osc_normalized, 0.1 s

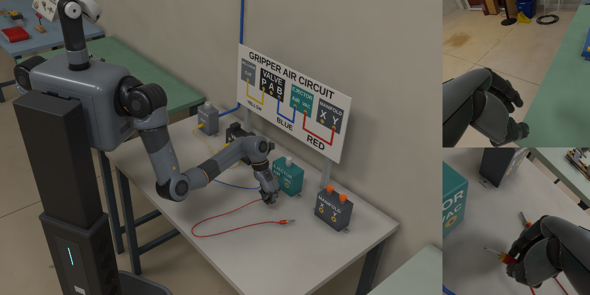R 316 -551 902, 12 22 -97, -45 -86 -25, 7, tips 17 37 123, 25 62 125, 6 59 124, -14 43 56. L 471 355 1039, 41 2 -91, 36 -92 13, 26, tips 17 -26 123, 25 -68 125, 6 -69 124, -13 -40 67. Base. Camera -956 -920 2059, 75 33 -58, 41 -91 1

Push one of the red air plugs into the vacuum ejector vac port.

[0.030, -0.012, 0.003, -0.006, -0.003, -0.014, 1.00, 0.000, 0.000, 0.000, 0.000, 0.000, 0.000, 0.000, 0.000, 0.000, 0.000, 0.000, 0.000, 0.000, 0.000, 0.000, 0.000, 0.000, 0.000, 0.46, 0.000, 0.000, 0.000, 0.000, 0.000, 0.000, 0.000, 0.000, 0.000, 0.000, 0.000, 0.000, 0.000, 0.000, 0.000]
